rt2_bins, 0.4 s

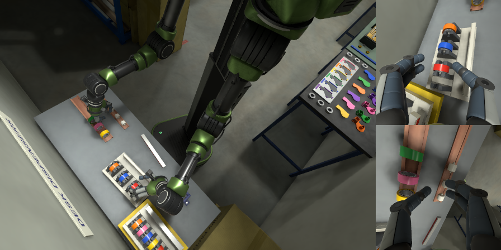R 516 -55 945, -20 -18 -96, -69 -67 27, 27, tips 0 -23 146, 12 21 146, -12 22 147. L 475 340 971, 63 -43 -65, -76 -52 -39, 54, tips 0 36 145, 12 -35 146, -12 -35 146. Base. Camera 483 514 1916, -32 -34 -89, -90 39 17

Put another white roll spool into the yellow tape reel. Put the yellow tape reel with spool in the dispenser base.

0 121 112 117 140 115 120 200 128 128 128 128 128 128 128 128 128 133 104 128 128 128 123 144 128 128 128 128 128 128 128 128 128 128 128 128
